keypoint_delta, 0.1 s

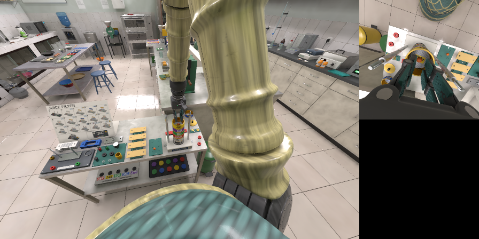R -8 514 553, 0 100 0, -98 0 -18, 22. Base. Head -41 44. Camera 803, 0 69 72, 100 0 0

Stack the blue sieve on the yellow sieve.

R496487524500500500500500500 B500500500
